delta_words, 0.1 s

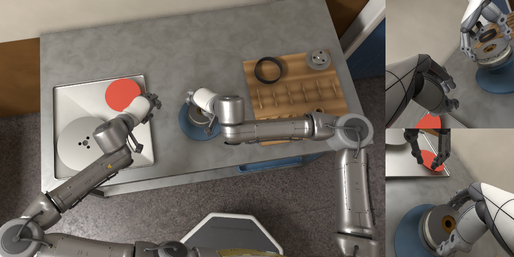R 14 1037 390, 2 100 3, -69 -1 72, 82, tips 11 1 134, 26 100 135, 7 100 135, -12 46 60. L -155 1025 385, 18 94 29, -49 34 -80, 22, tips 15 -32 134, 25 -70 136, 6 -69 136, -11 -70 131. Base. Camera 1138, -1 95 30, 100 2 0

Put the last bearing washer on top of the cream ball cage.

R down 1 tipaway 0 close 15t500522500i499491501m500488499r500500500 Lt500500500i500501500m500500500r500500500 B500500500
